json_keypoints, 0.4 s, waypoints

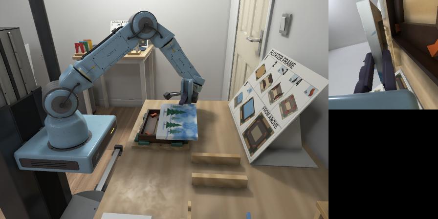R 501 63 885, -25 -95 -17, -1 18 -98, 15. Camera 525 -696 1249, -11 89 -44, 99 11 -3
{"arm": {"points": [530.8, 177.3, 905.9, 500.7, 59.9, 902.5, 500.5, 66.1, 868.2]}}

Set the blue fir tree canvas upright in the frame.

{"arm": {"points": [480.4, 247.3, 903.0, 449.8, 131.3, 892.7, 449.7, 134.8, 873.0]}}
